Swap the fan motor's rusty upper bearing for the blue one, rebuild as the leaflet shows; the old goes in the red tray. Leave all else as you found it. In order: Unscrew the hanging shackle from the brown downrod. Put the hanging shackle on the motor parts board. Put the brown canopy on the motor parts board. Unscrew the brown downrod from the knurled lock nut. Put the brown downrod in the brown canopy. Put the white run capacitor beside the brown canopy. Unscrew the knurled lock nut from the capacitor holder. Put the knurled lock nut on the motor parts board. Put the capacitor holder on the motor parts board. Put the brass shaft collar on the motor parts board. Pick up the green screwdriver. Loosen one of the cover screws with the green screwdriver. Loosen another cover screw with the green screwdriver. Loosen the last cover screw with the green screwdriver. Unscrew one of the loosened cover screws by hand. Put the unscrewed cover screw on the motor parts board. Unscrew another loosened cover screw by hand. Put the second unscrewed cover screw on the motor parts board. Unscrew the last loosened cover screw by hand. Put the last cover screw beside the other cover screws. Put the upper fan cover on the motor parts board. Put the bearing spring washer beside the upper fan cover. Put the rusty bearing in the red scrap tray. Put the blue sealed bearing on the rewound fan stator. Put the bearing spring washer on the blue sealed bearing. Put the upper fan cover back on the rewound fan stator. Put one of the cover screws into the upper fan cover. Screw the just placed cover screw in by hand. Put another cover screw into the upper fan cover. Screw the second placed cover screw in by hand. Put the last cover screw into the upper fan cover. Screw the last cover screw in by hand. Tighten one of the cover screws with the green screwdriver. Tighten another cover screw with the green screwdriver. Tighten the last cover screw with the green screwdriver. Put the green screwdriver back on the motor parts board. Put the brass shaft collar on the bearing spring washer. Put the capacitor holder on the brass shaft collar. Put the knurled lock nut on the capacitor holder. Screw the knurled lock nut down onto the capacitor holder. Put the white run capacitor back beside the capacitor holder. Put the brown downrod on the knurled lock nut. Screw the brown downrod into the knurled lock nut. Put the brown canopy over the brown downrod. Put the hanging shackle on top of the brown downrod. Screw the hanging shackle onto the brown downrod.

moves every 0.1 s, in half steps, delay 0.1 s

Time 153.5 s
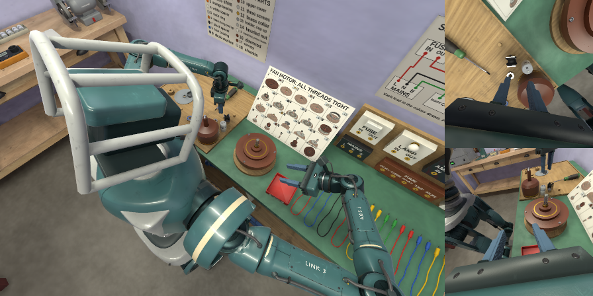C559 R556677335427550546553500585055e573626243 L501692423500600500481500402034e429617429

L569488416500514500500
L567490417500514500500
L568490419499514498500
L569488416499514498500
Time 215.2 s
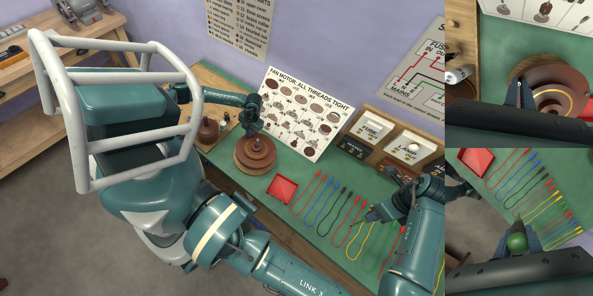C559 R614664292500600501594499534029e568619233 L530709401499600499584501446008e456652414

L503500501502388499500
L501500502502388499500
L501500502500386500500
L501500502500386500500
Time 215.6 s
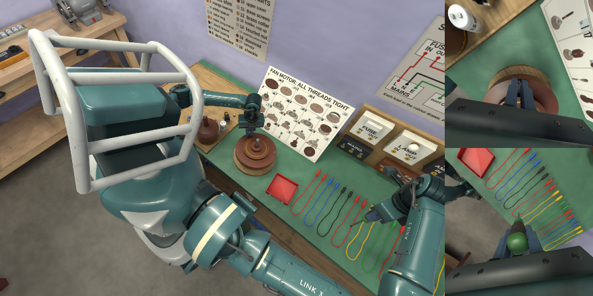C559 R614664292500600501594500534029e568619233 L530709401499600500597501526008e456657412

L501500502500388500500
L501500502502396499500
L501500502502434499500
L501500502500476500500
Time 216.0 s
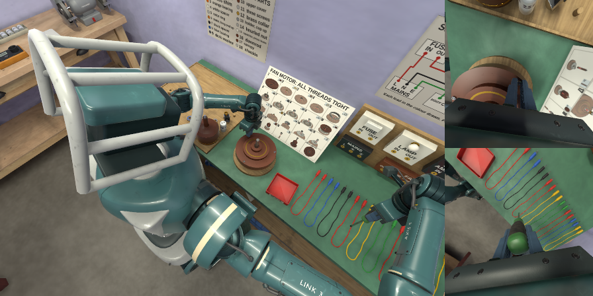C559 R614664292500600501594499534029e568619233 L530709401499600500557501582008e456660410

L501500502500496500500
hold
L501500502500508500509
L501500502500548500500
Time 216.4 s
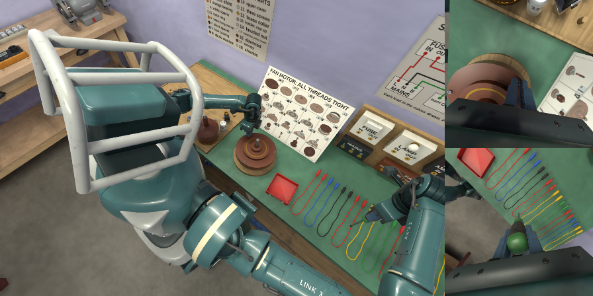C559 R614664292500600501594499534029e568619233 L530709401499600499561501580014e456660410

L501500502500590500500
L500500500500608500500
L497500499500612500500
L499498498499612498500
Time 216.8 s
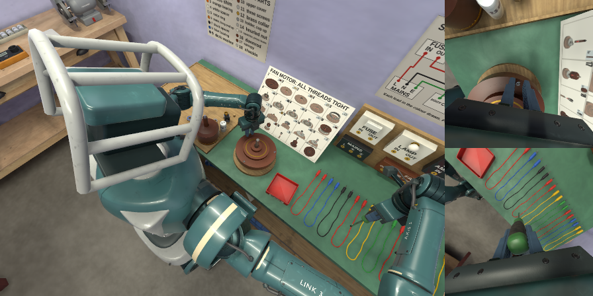C559 R614664292500600501594500534029e568619233 L530709401499600500597501523017e456656412

L500500500499612498500
L500500500500614500500
L500500500500612500500
L500500500500612500500
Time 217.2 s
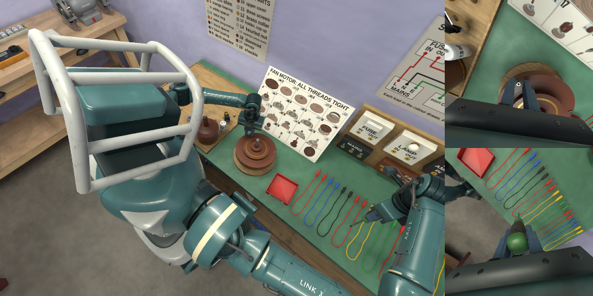C559 R614664292500600501594500534029e568619233 L530709401500600500576500435017e456652414

L498500501500612500500
L500500500500612500500
L500500500500612500500
L500500500500612500500
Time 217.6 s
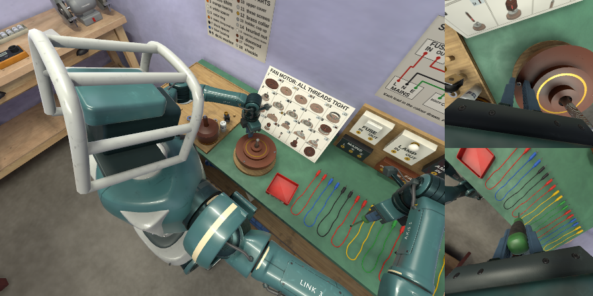C559 R614664292500600501594500534029e568619233 L530709401499600500513500401017e457648415

L500500500500612500500
L500500500500614500500
L502498499500612500500
L500500500498612501500
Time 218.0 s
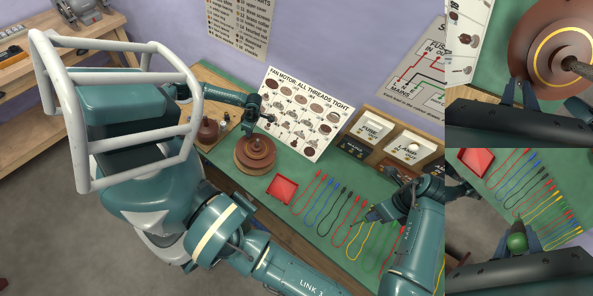C559 R614664292500600501594500534029e568619233 L530709401500600500435500424017e457645416

L500500500498614501500
L500500500500612500500
L500500500500612500500
L500500500500612500500
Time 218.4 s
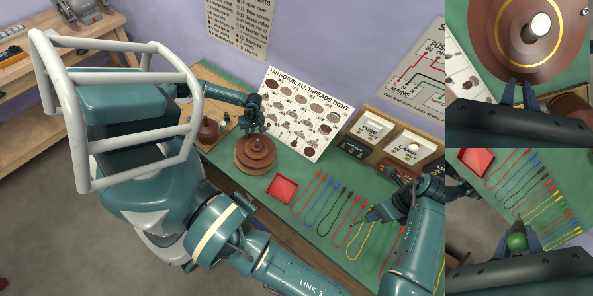C559 R614664292500600501594500534029e568619233 L530709401499600500400499498017e458643416

L500500500500612500500
L499500498500614500500
L500500500500612500500
L500500500500612500500
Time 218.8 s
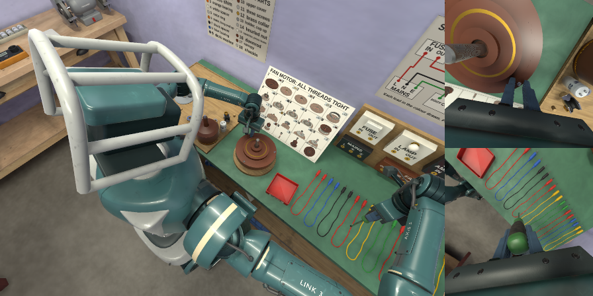C559 R614664292500600501594500534029e568619233 L530709401500600500431500572017e458641417

L500500500498598501490
L500498500498520501500
L500500500500436500500
L500500500500394500497
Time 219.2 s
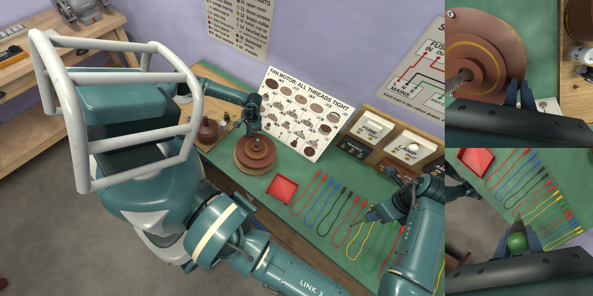C559 R614664292500600501594500534029e568619233 L530708401500600500436500577008e458640417

L500500500500386500500e496516497
L500500500500388500500
L500500500500386500500
L500500500500386500500
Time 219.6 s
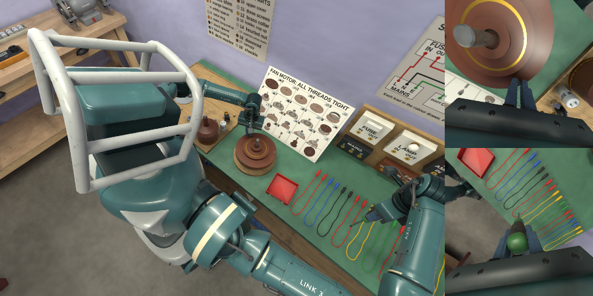C559 R614664292500600501594499534029e568618233 L530708401500600500401500514008e457643416

L502500499500388500500
L502500499500388500500
L502500499500388500500
L502500499500388500500
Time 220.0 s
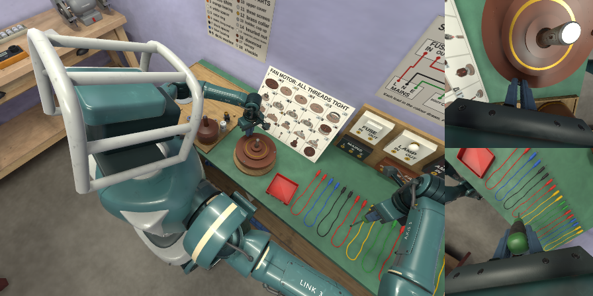C559 R614664292500600501594499534029e568618233 L530708401499600500430499429008e457645416

L502500499500388500500
L503500501502388499500
L503500501502390499500
L503500501500386500500
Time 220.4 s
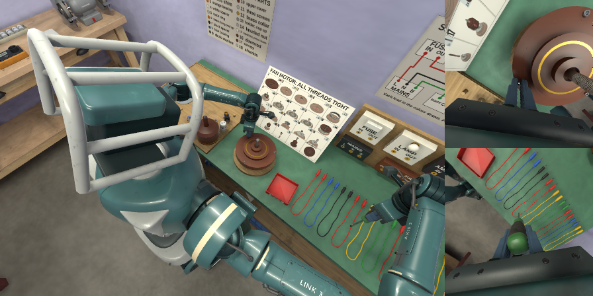C559 R614664292500600501594499534029e568618233 L530708401499600500495500400008e457648415

L503500501500386500500
L503500501502388499500
L503500501502388499500
L503500501502386499500
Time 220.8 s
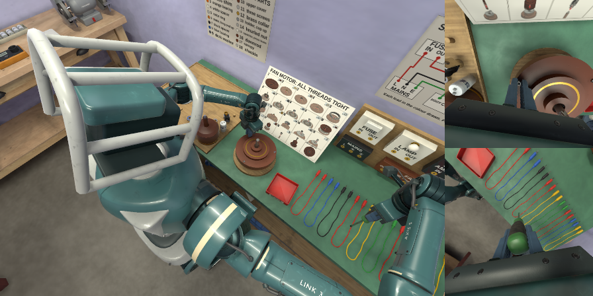C559 R614664292500600501594499534029e568618233 L530708401499600500578500437008e456651414

L503500501502388499500
L504500503502388499500
L502500504500386500500
L502500504500388500500
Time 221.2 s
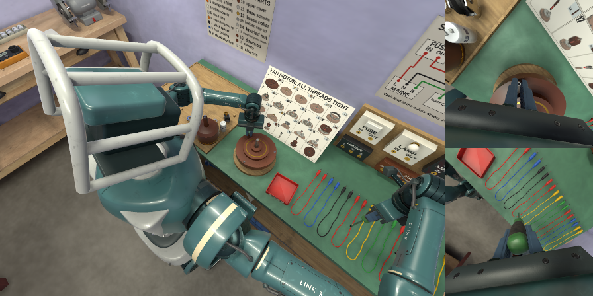C559 R614664292500600501594499534029e568618233 L530708401499600499599501516008e456654413

L501500502502386499500e498526488
L501500502502388499500
L501500502500396500500
L501498502500434500500
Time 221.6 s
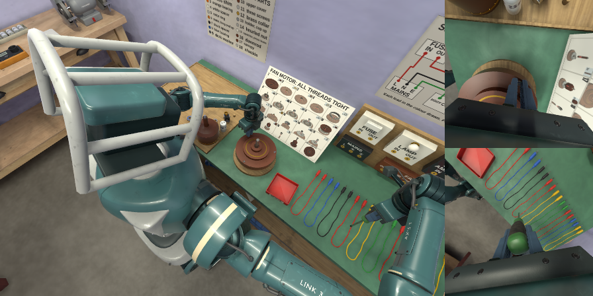C559 R614664292500600501594499534029e568618233 L530708401499600499564501576008e456659410

L501496502
L501496502
L500496500
L500498500500500500500
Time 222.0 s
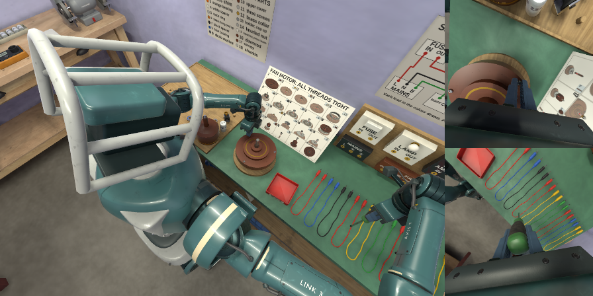C559 R614664292500600501594500534029e568618233 L530708401499600500556501583008e456659410

L500498500
hold
hold
L500488500
L500476500
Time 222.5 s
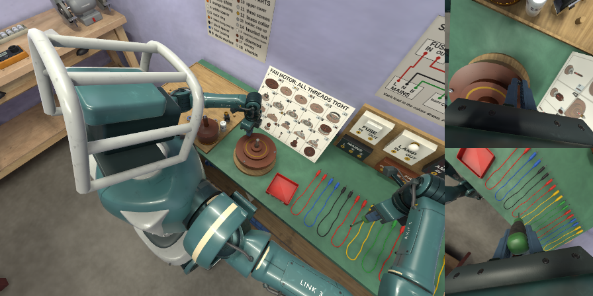C559 R614664292500600501594500534029e568618233 L530707401499600500556501583008e456659410

L498466501
L496462502
L482470509500504500500
L461482521500510500500
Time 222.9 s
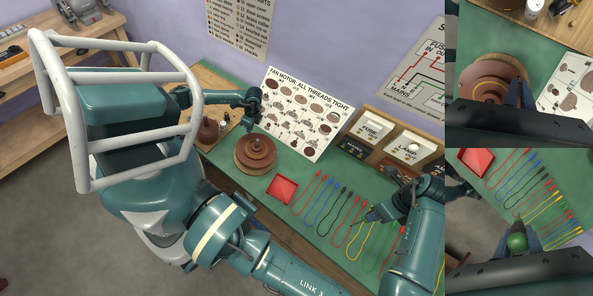C559 R614664292500600501594500534029e568618233 L529699402500600500557500582008e455656412

L434488537500516500500
L415484549500522500500
L406482554500524500500
L402482554498524501500
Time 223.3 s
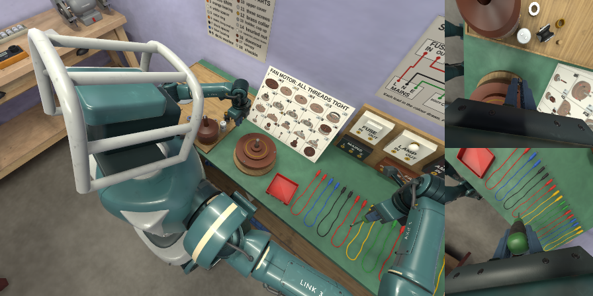C559 R614664292500600501594500534029e568618233 L512696412500600500568500573008e438655420

L402484554499524503500
L405484555501524502500
L405486555500524500500
L404490553498524501500
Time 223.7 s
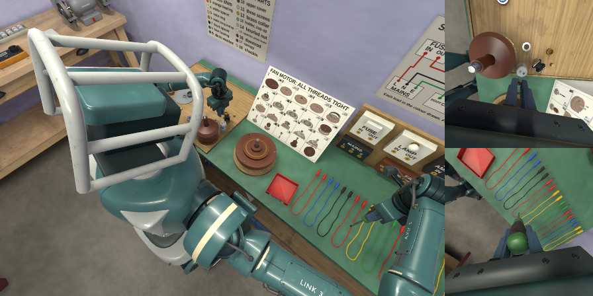C559 R614664292500600501594500534029e568618233 L488692425500600500582500558008e417651425

L400494555498524501500
L403498556500524500500
L403500556501524502500
L402500554501524502500
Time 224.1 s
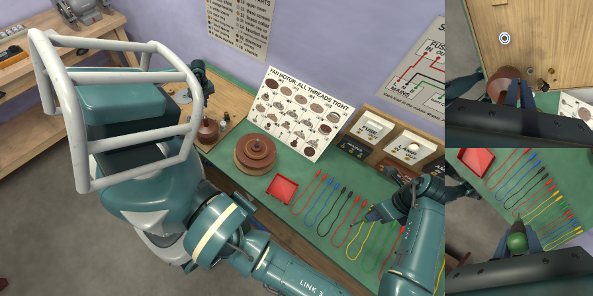C559 R614664292500600501594500534029e568618233 L470692435500600500590500544008e396645423

L403500556500524500500
L403500556500524500500
L403500556500524500500
L403500556501524502500
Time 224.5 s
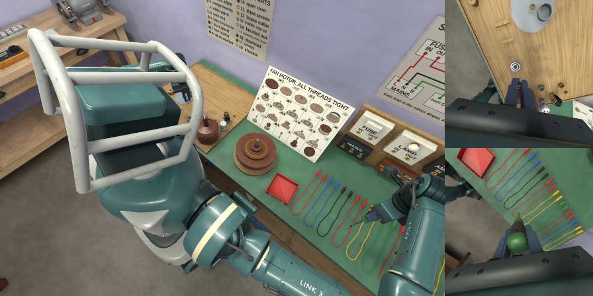C559 R614664292500600501594500534029e568618233 L449692447500600500596500527008e379637418

L404504553501522502500
L406508552500524500500
L406520554500524500500
L410532552500524500500
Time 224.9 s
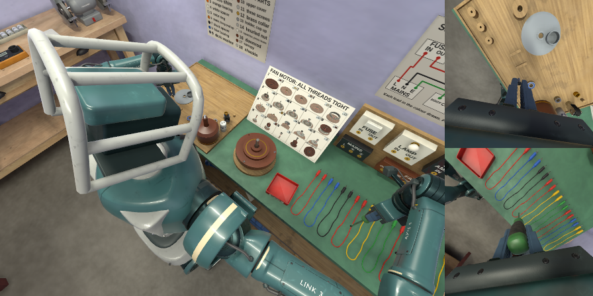C559 R614664292500600501594499534029e568618233 L428694458500600500600500510008e370630412

L411542550500524500500
L411544550501524502500
L411544550501524502500
L412546551500524500500
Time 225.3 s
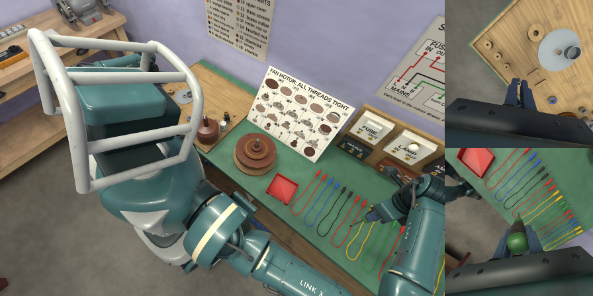C559 R614664292500600501594499534029e568618233 L409703469500600500600500492008e367628410

L414546550500524500500
L416544547503524501500
L436534536503518501500
L459522524500512500500
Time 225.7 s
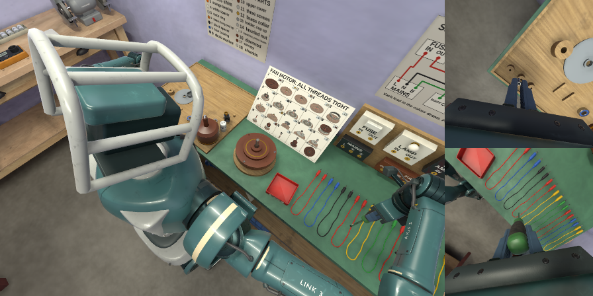C559 R614664292500600501594499534029e568618233 L392712479500600500597500477008e369632411

L480510513500506500500
hold
hold
hold
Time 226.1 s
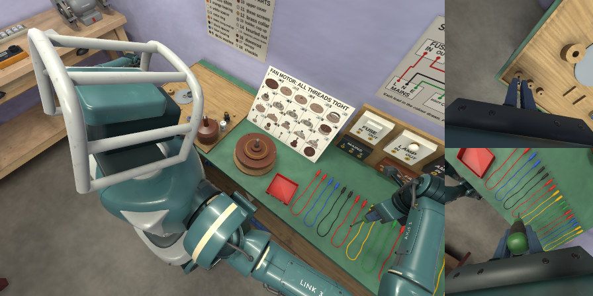C559 R614664292500600501594500534029e568618233 L389713480501600500597499474008e370633412

hold
L500502500
L500506500
L499512498
L499516498
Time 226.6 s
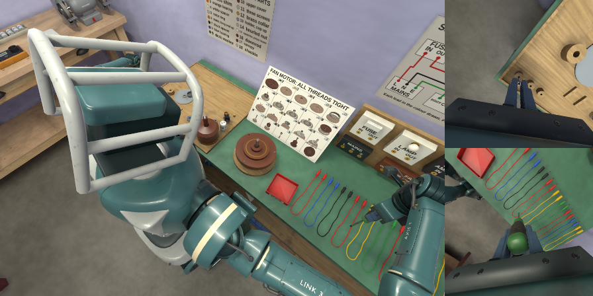C559 R614664292500600501594500534029e568618233 L389715480500600500597500474008e370634412

L499516498
L499514498
L500512500
L500508500
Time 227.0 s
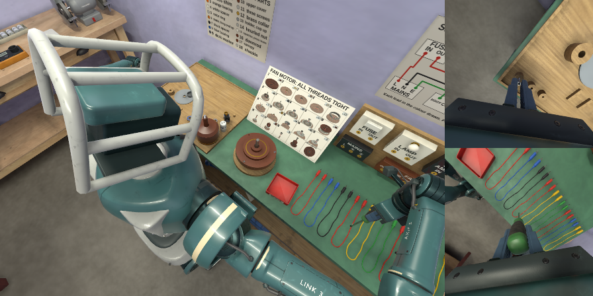C559 R614664292500600501594499534029e568618233 L389718480500600500597500474008e371635412

hold
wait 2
L500502500
L500506500
L500510500
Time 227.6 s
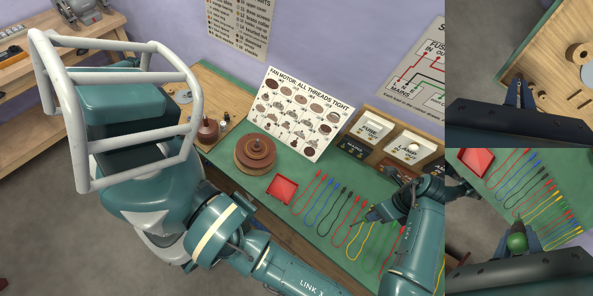C559 R614664292500600501594500534029e568618233 L389718480500600500597500474008e371636412

L500512500
L500512500
L500508500500500500509
hold
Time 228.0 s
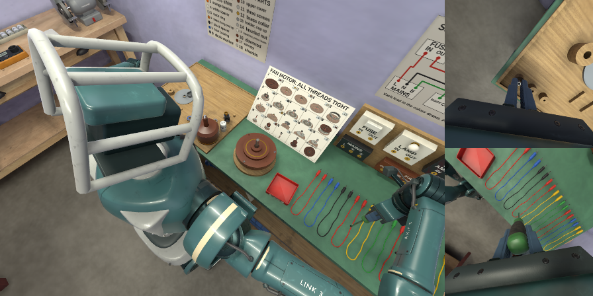C559 R614664292500600501594500534029e568618233 L389721480500600500597500474008e372637413

hold
hold
L500498500
L500488500
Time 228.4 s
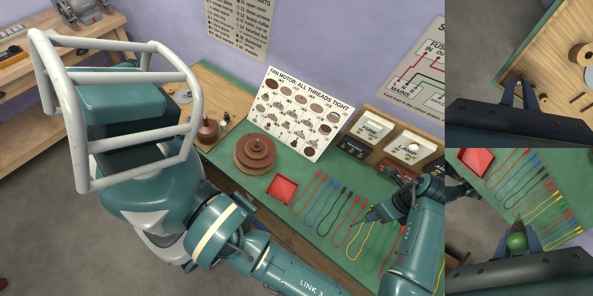C559 R614664292500600501594500534029e568618233 L389721480500600500597500474017e372637413

L500476500500502500500
L504470495500506500500
L510472485500514500500
L524472465500532500500
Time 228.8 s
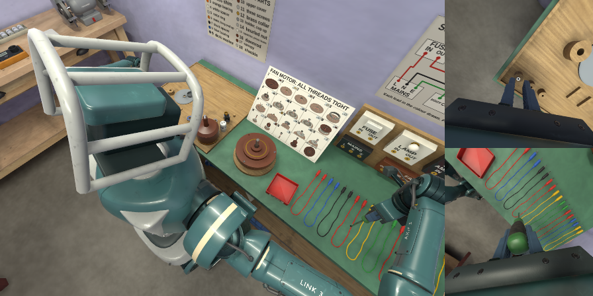C559 R614664292500600501594500534029e568618233 L390715478500600500595500469017e369633411

L538472444500552500500
L550468428500568500500
L556466423497574499500
L559464419497578499500
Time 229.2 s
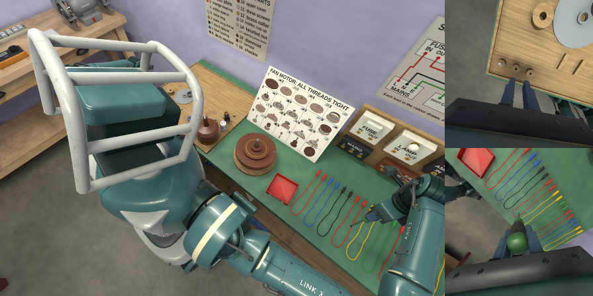C559 R614664292500600501594499534029e568618233 L402707463500600500566500425017e363623407

L557464420500576500500
L557464420500576500500e483476480
L555466421497576499500
L558466422497578499500
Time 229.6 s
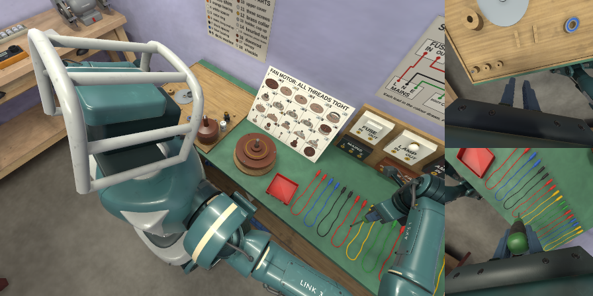C559 R614664292500600501594500534029e568619233 L412701448500600501522501402017e360617402

L560470421498576501500
L564478425497574499500
L570488427497576499500
L573496429500576500500
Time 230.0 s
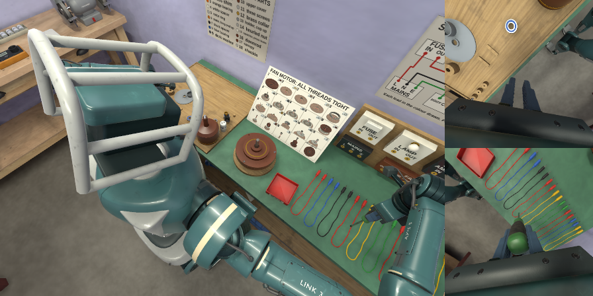C559 R614664292500600501594499534029e568619233 L426696432499600501466500406017e360618403

L579498431500576500500
L579500431497576499500
L577502432497574499500
L577500432500576500500
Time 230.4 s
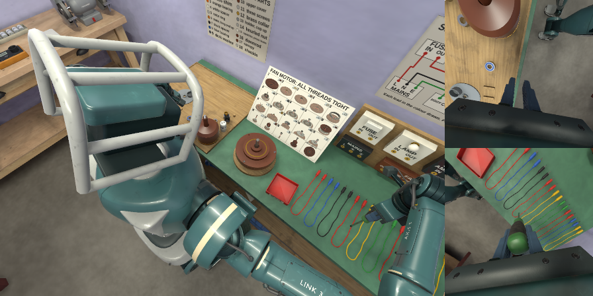C559 R614664292500600501594499534029e568619233 L443696417499600500420500439017e369631411

L577500432500576500500
L577500432500574500500
L577500432500574500500
L577500432498576501500e604558529
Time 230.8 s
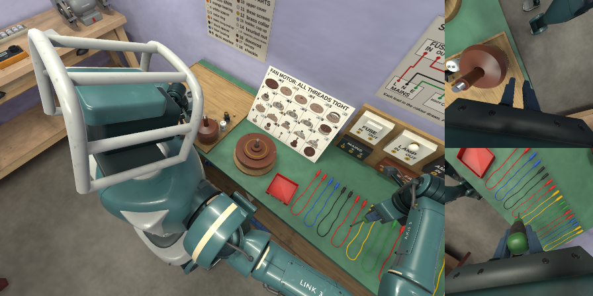C559 R614664292500600501594499534029e568619233 L462696400499600501400499499017e387647419

L580502433498576501500e616548522
L582504436499576498500
L584506440499574498500
L586510445500574500500e618508505
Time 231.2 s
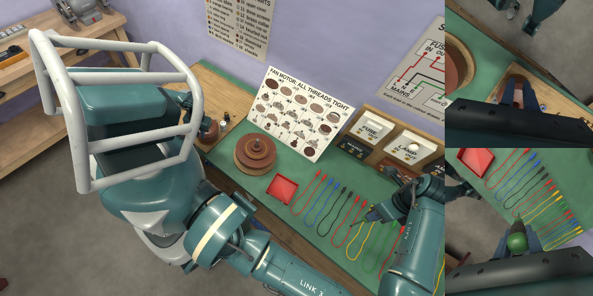C559 R614664292500600501594499534029e568619233 L477697388499600501412499547017e412656422

L587514451500574500500e614494501
L590514452499576498500
L590514452499576498500
L590514452499576498500
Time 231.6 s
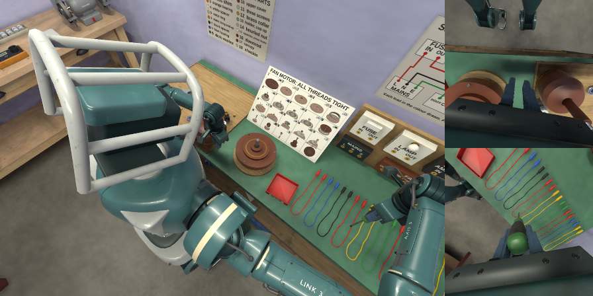C559 R614664292500600501594499534029e568619233 L497700378499600501450499587017e436656421

L592514451500576500500
L590514452500574500500
L585512455499572498500
L565510465499556498500
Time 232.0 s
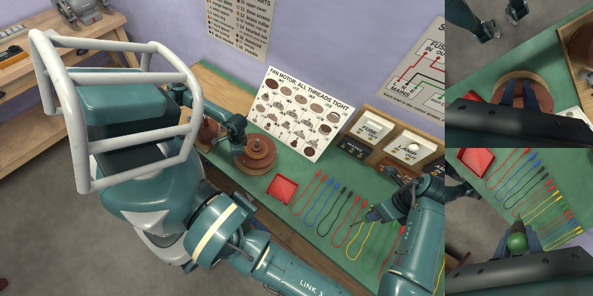C559 R614664292500600501594499534029e568619233 L518703367499600501510499600017e457653413

L544506477499538498500
L521504489499518498500
hold
hold
